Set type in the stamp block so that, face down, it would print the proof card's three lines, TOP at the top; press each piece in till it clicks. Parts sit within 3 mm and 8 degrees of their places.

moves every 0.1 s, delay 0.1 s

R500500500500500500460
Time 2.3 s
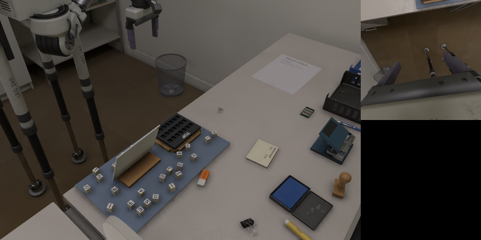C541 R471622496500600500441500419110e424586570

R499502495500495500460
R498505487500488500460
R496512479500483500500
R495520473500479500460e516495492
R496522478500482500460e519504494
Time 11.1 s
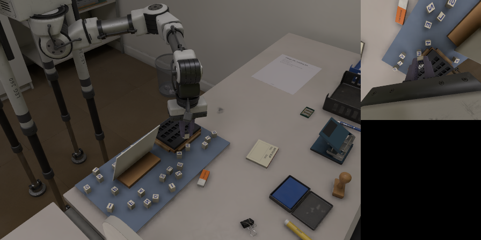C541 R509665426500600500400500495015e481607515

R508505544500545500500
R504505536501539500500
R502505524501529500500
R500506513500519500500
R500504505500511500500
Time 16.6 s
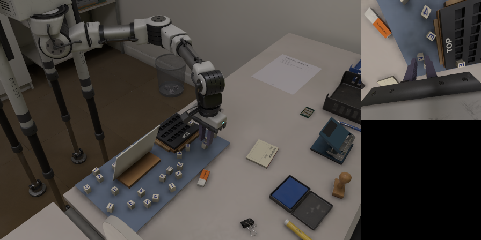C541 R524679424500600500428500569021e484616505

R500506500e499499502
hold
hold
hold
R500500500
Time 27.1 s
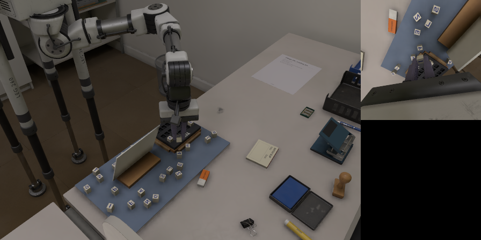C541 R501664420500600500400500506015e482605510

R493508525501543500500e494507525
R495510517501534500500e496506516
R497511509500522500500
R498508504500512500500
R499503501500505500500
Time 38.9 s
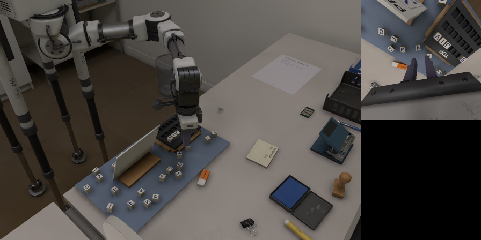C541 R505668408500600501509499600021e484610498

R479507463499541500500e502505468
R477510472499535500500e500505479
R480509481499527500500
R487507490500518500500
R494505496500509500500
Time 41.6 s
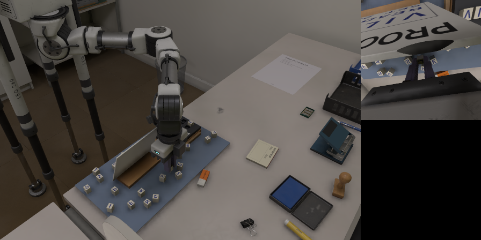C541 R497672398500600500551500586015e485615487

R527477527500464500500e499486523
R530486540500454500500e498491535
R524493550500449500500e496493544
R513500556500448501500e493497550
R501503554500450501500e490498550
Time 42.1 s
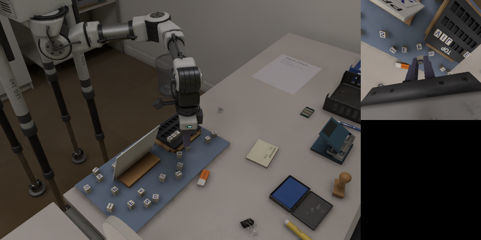C541 R509667420500600499474501596015e483610507

R490505548501455501500e488497545
R486505537501465501500
R489504522500476500500
R494503509500487500500
hold
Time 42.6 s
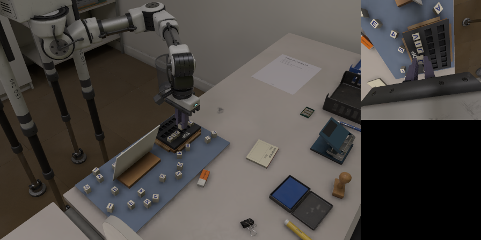C541 R504669436500600499425500566015e478610524

R500500500501499501500
R500500500
R500500500500500500500
R500503500
R500508500
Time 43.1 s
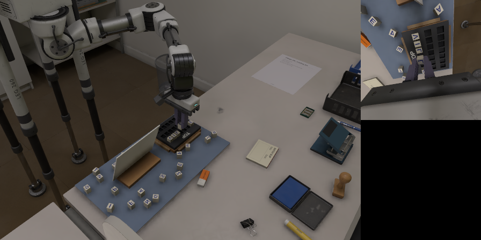C541 R504670436499600500425500566015e478610523

R500511500
R500509500
R500508500
R500507500
R500506500e500500500
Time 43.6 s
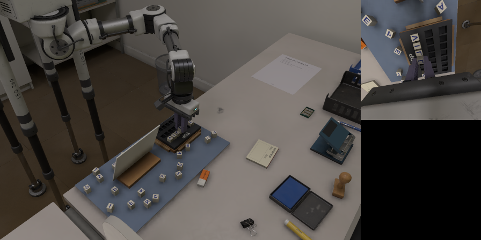C541 R504675436499600500425500566015e479613523

R500505500e500499500
R500504500
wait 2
R500505500
R500507500
R500509500
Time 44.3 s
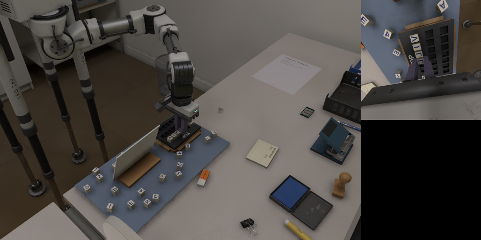C541 R504676436500600500425500566015e479613523

R500509499
hold
hold
R500506500
R500503500
R500502500
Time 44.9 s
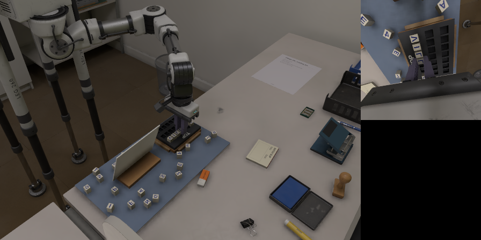C541 R504676436500600500425500566015e479613523

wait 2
R500502499499499500510
R500502499500499500506
R500502499500500500500
hold
R500495501
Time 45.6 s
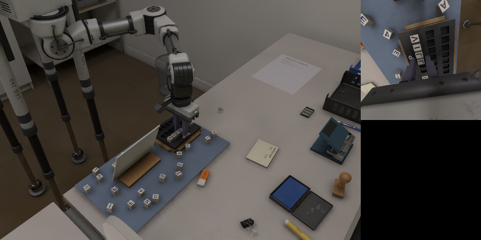C541 R504677436500600500424500565021e479613523

R500485501
R500480495500505500500
R501482485499513501500e504491487
R499486470499522502500e508493475
R494489453498532502500e512499460
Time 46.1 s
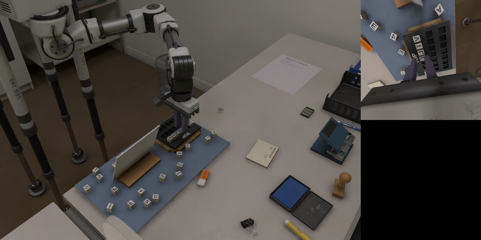C541 R504668430498600499438500578021e480609517

R487492443498537502500e513503448
R481495442499537503500e510504446
R476496443499537503500e506502446
R472497445499536503500e502502446
R469499447500536503500e499505444
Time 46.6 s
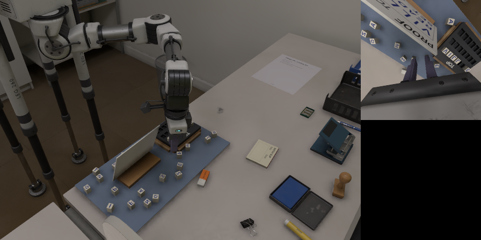C541 R494665402492600500497500600021e484611488

R466503448500537503500e495506442
R467508454500535502500e492506449
R472514463501532502500e490508456
R480515475501525502500e491507468
R489515487500515501500
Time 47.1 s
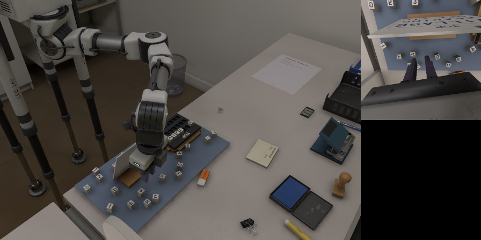C541 R477669377489599508557500582021e480614462

R497510495500507500500
hold
R500501500
hold
hold
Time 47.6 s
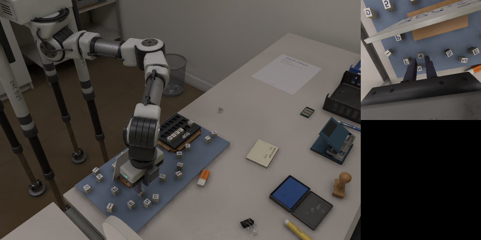C541 R476673375490599509565500576021e479616460

R499506501e501500502
R498513502e501502502
R498516501
R499516500
R500509500
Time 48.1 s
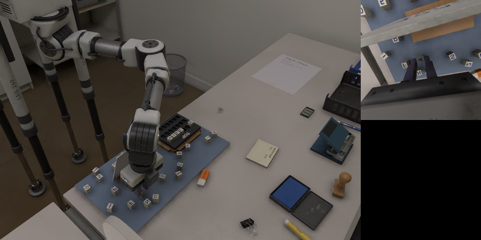C541 R475679376490599509565500576021e480618461

R500505501
hold
R500501500
hold
hold
R500500500500500500479
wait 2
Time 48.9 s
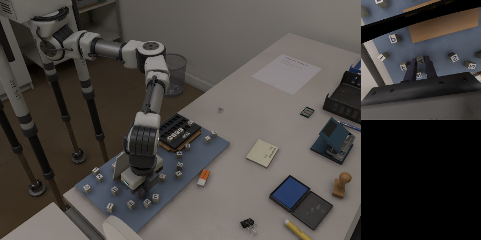C541 R475680376490599509565500576016e480619461

hold
hold
hold
R501495500500499500500
R503486501500496500500
R514478511500487500500
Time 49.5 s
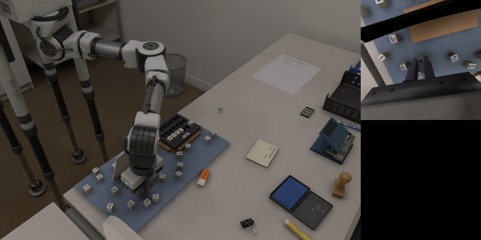C541 R475679376489599509564500577015e480618461

R531476525500474500500e508486531
R541479539499465501500e511488544
R543484548500462501500e509492554
R540490555500462500500e506495558
R535493560501462500500e502497561
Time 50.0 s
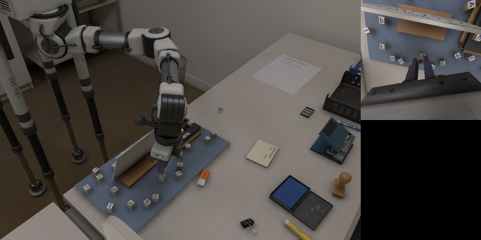C541 R496668398486599500506500600015e484613486

R528494563500462500500e497494564
R522497566500462500500e491495567
R516501564501463501500e486500565
R509503558500465501500e483499558
R502505545500471501500
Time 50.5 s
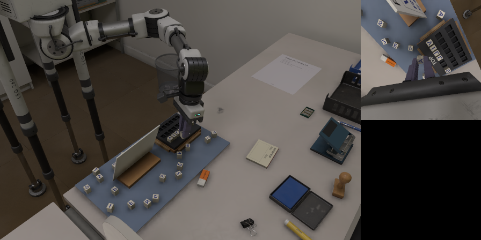C541 R507667432489599491439501580015e479611521

R499507528501480500500
R499507513501489500500
R500503504500495500500
hold
hold
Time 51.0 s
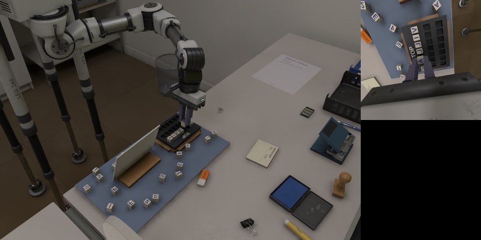C541 R507669440491599489424500565015e476612529

hold
R500506499
R500511500
R500511500
R500508500
